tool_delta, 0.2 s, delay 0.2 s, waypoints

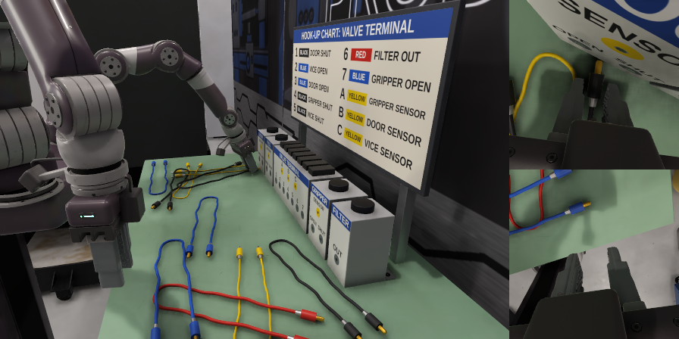R -193 284 374, 0 100 0, 7 0 -100, 30. L -17 428 1166, 35 91 20, 49 1 -87, 24. Base. Camera 448, 0 35 94, 100 1 0

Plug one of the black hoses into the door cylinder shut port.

R500500500500501500500 L498501500500500499476 B500500499
